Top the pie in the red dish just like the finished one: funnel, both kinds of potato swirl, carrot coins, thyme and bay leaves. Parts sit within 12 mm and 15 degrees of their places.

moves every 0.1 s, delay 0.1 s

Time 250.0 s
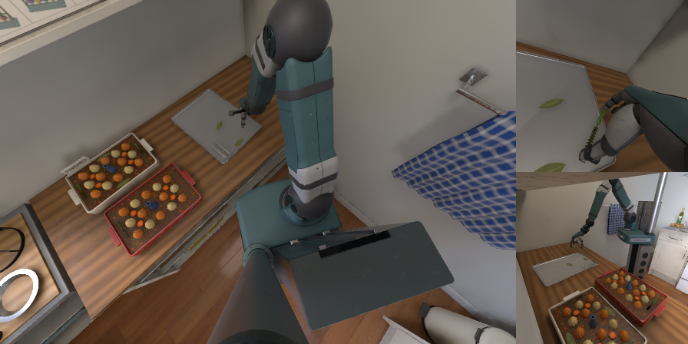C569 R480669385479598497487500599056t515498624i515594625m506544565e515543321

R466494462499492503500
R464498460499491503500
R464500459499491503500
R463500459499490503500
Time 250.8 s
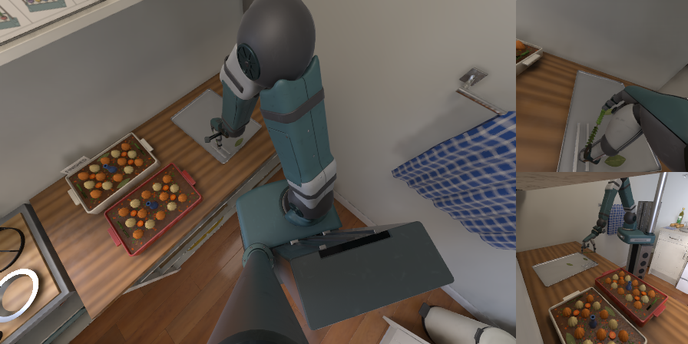C569 R452667352474596489461500592056t515498624i515594625m506544565e506538306

R463500458498490503500
R462500458498489503500
R463500458498489503500
R463501457498490502500
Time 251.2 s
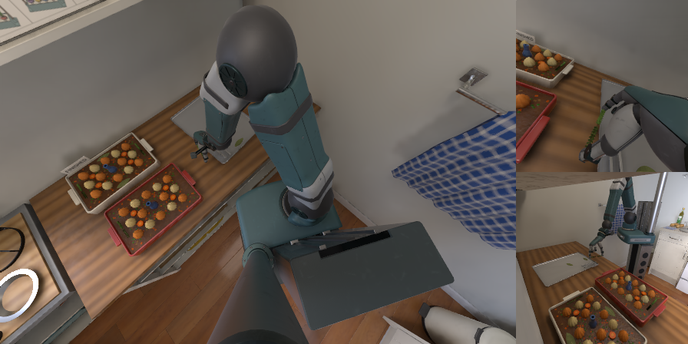C569 R437666335473595483447500585056t515498624i515594625m506544565e500538300

R464501458498490502500
R464502458498491503500
R466508460498491503500
R469517464498492502500
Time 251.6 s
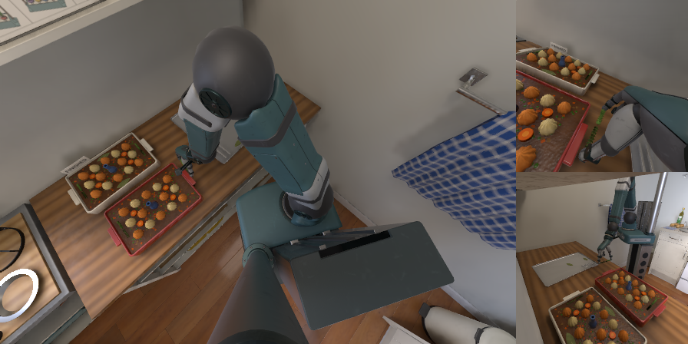C569 R422667318472593477436500577056t515498624i515594625m506544565e494540295

R479527475498495501500
R489533486
R495529494
R498523498500500501500
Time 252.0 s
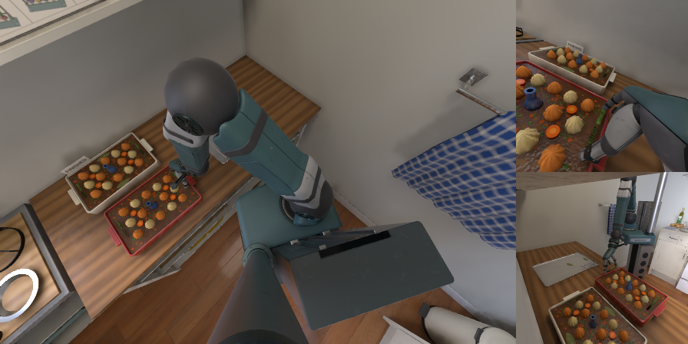C569 R415679309473593473431501572056t515498624i515594625m506544565e482547294

R500517499
R501513499
R500507500
Rt501505501i500495501m500500499
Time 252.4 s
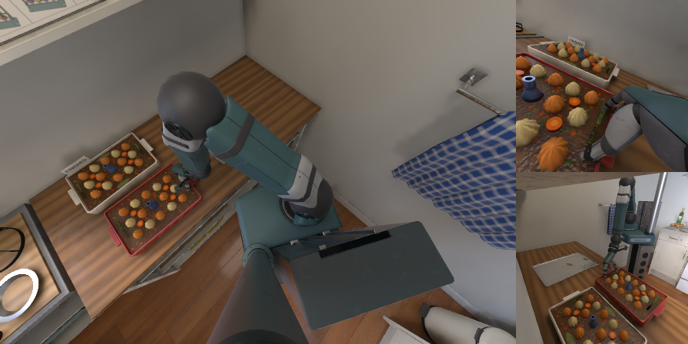C569 R415686308473592473431501572056t515498624i515594625m506544565e476553295

Rt500502500i500498500
Rt500499500i500501500m500500501
Rt500497500i500503500m500500501
Rt500495500i500505500
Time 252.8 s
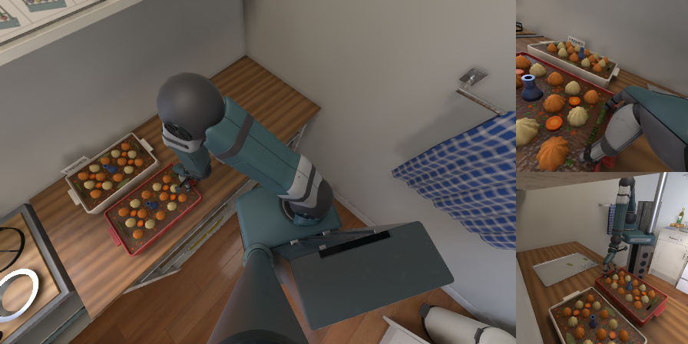C569 R415686309473592473431500572058t515497624i515596625m506544565e475554296

Rt500493499i500507499m500500504
Rt500496499i500505499m500500506
Rt500498500m500500506
Rm500500504
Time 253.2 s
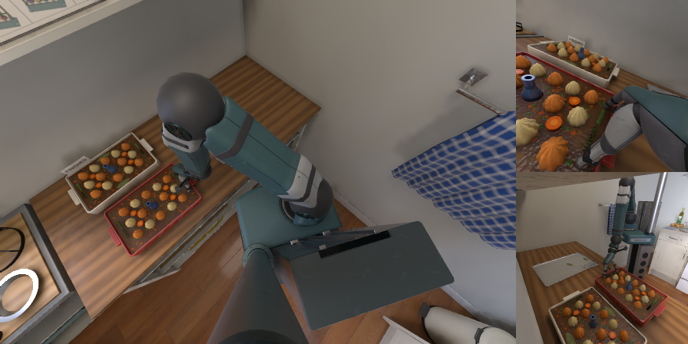C569 R415686309473592473431500572068t515491624i515603624m506544570e475554296

Rm500500503
hold
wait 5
R501489500
R501477502t500501500i500499500
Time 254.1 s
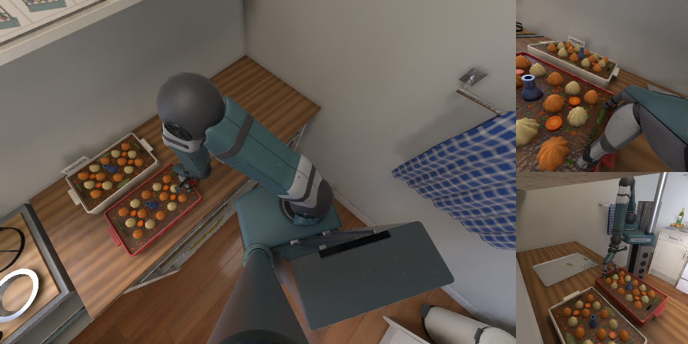C569 R415686309473592473431500572068t515490624i515603624m506544574e475554296

R503466509501501500500
R505462519503502500500t500502501i500498501
R509472534504503499500
R512487545505504498500t500502501i500498501
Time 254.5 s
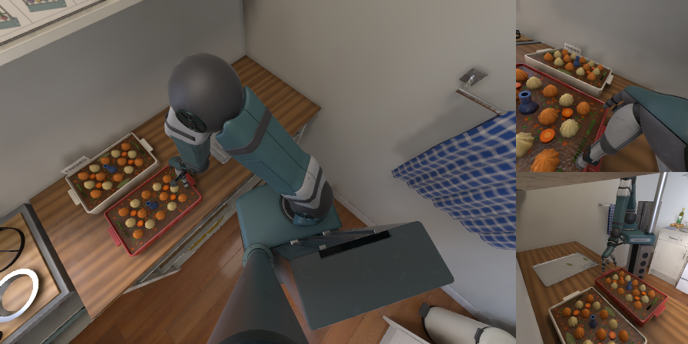C569 R416673313472593476432499573067t515491624i515602625m506544574e485545294

R513496551506505498500
R513498553507505499500t500503500i500497500
R514499553507504499500t500503501i500497501m500500499
R514500554507504498500t500503500i500498500m500500501
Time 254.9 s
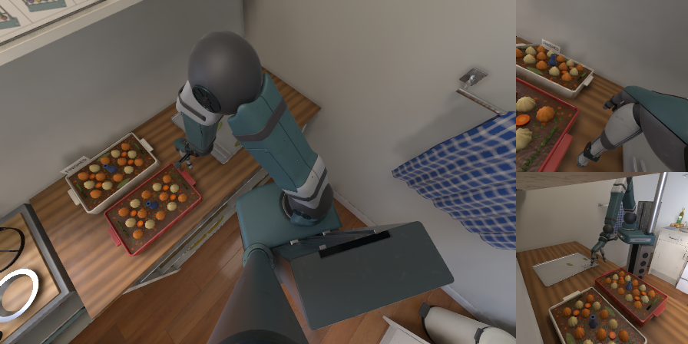C569 R420669333473595485437494577063t515493625i515599626m506544574e490544301

R514500554507504497500t500501500i500498500m500499500
R515500554507504497500t500502501i500496501m500500497
R515500554507503497500t500500499i500499499m499500500
R515500554507503497500t500500499i500498499m500500501
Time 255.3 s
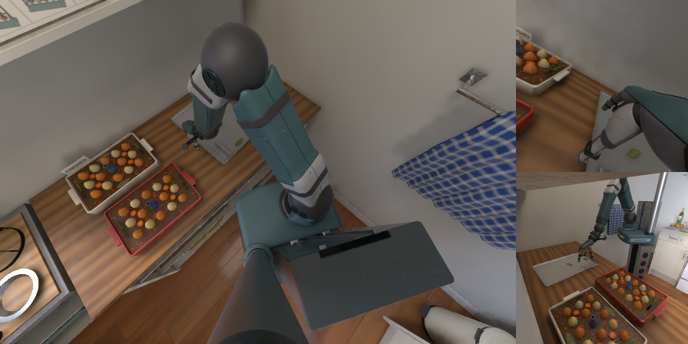C569 R426669356476597496441488580058t515497626i515596626m506543573e493546309

R514500553506503497500
R514500553506503496500t500502500i500499500
R515500554506502496500t500504500
R515501553506502496500t500503501i500495501m500500499
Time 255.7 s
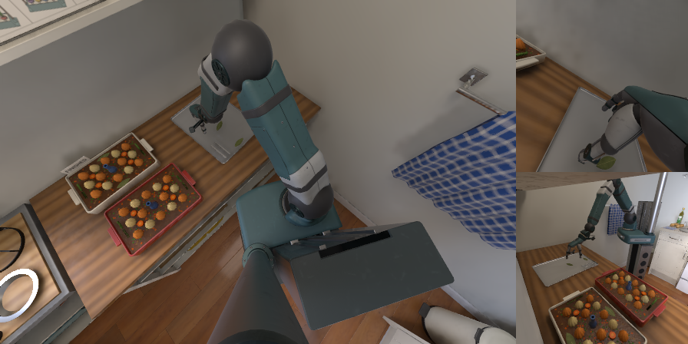C569 R431669379481598506444484581056t515497625i515594625m506543574e495550318

R514504551506501496500t500502500i500498500m500501500
R513509548506501496500i500498500
R510518535505501497500t500504500i500496500m500500497
R507526521t500501499i500501499m500499500
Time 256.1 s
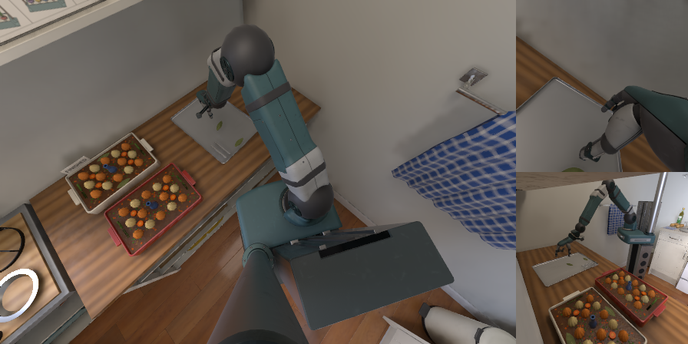C569 R437671401487598514444481581052t515501625i515591626m506544574e496557327

R504525509t500501500i500498500
R502518503501500500500i500503500m500500502
R501509500
hold
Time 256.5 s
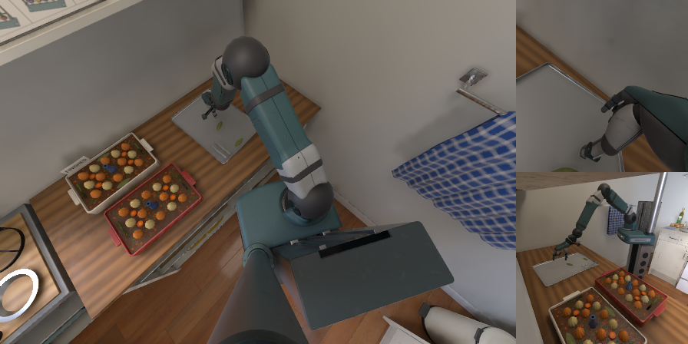C569 R438681406488598516444480581049t515502625i515590626m506543574e494565333

hold
hold
R500500500
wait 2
R500508500
R500516500
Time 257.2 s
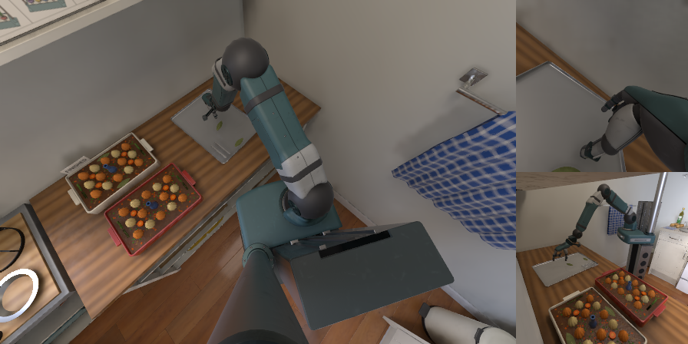C569 R438682406488598517444480580050t515502625i515591626m506543574e494565333

R499518500
R500515500
R500512499
R501510500
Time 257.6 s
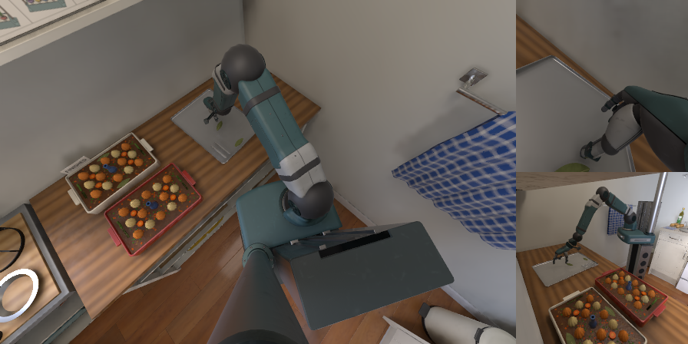C569 R438688406488598517444480580050t515502625i515592626m506543574e492570336

R505506499
R511502498500501500500
R514501496500502500500t499499499
R515501496
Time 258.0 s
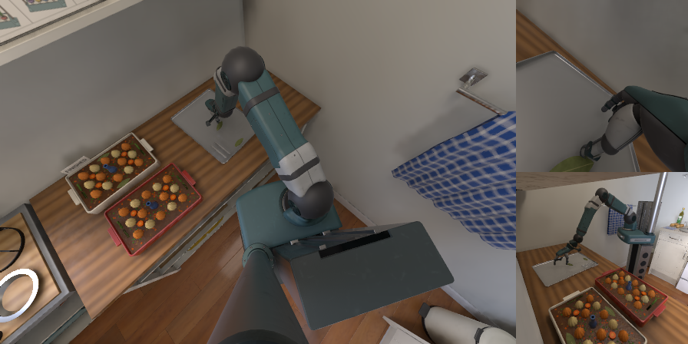C569 R440691406488598517445480581049t516503625i515592626m506543574e493571337

R514501495500502500500
R514501494
R513500493500501500500
R512500492t499498500
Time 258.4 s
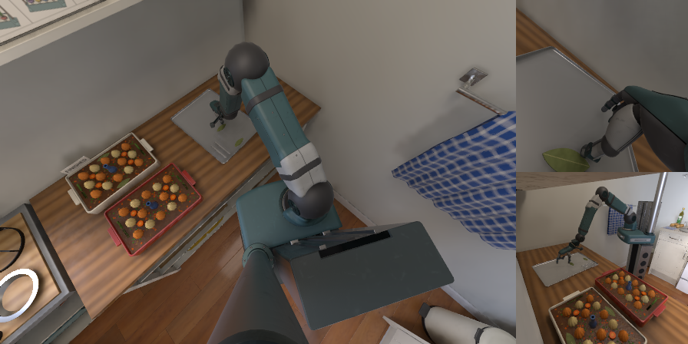C569 R446691404489598517447480582049t516503624i515592626m506543574e495569337

R511500490
R510500489500500500500
R508500489
R507500490
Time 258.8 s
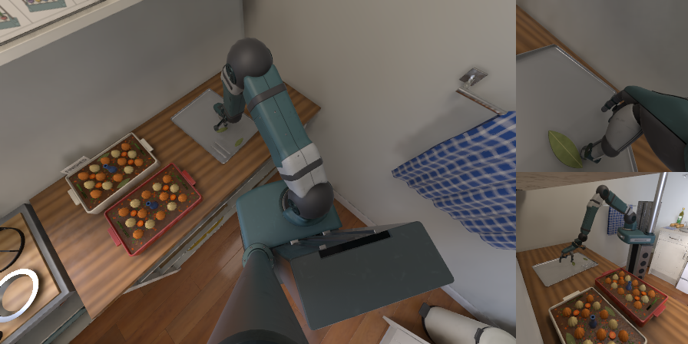C569 R451691400489598517447480583051t515502624i515592626m506543574e496566336

R504500493
R501497497t501502499i500497497
R500490498499501501500t501508494i500489486
R500484497497503502500t501513485i500488482
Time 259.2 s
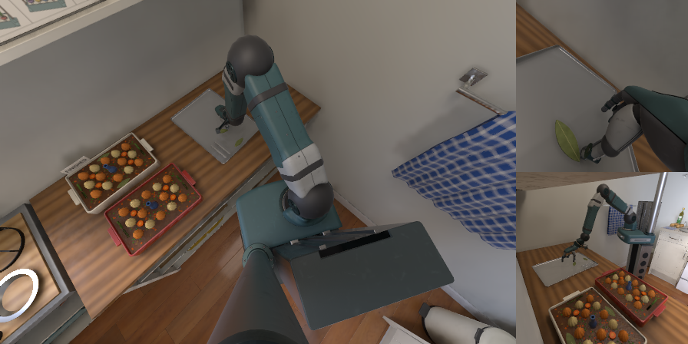C569 R453691396489598517447480583050t515502624i515590625m506543574e497565335

R500486493494506505500t500511484i501490486
R500493488492509507500t500508488i500498494
R500499486490510508500i500498499
R499502485489511508500
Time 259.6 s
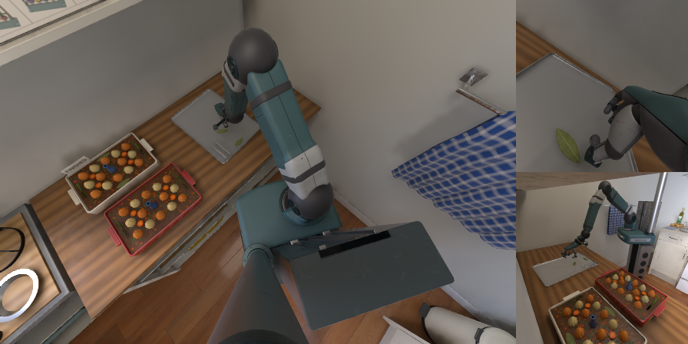C569 R453686393483598511456483588029t516516608i516576607m506544574e498560332

R499503485489511508500i501496500m500500499
R500503486490511507500i500499500m499500500
R500503487492509506500m500500501
R499502489493508505500m500500501
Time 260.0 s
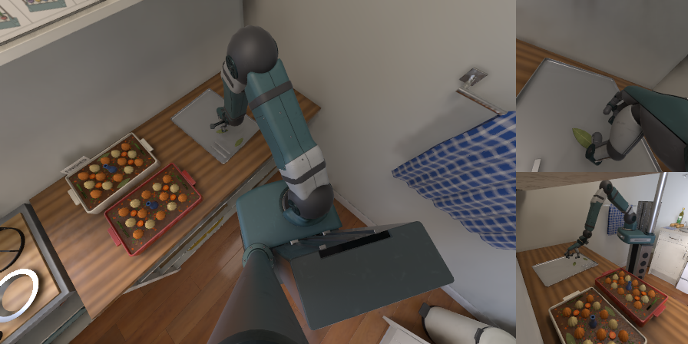C569 R452687386473596499473493596025t516519606i517574607m506544574e498559330

R499502492495506504500
R500501495496504503500
R500501497498502501500
R500500499
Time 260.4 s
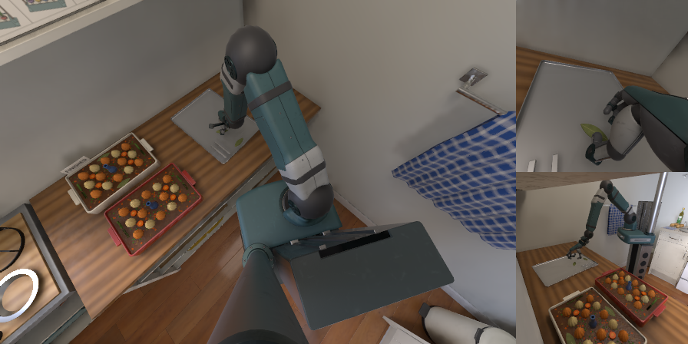C569 R452687383467594494482500598025t516519606i516575607m506543575e497558330

hold
hold
hold
R498509501
R496518502
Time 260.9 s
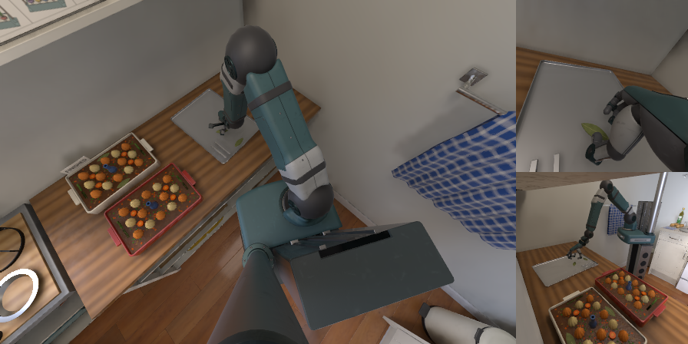C569 R452688382467594494482500598025t516519606i516575607m506543575e497558330

R497521502
R499518501
R500515499
R500512500
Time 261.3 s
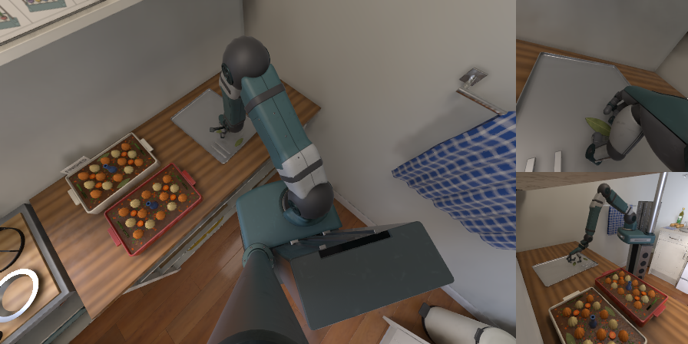C569 R451696383467594493482501598025t516519606i516575607m506543575e494564333

R500507500
Rt501500500
Rt500504500i500495500
hold
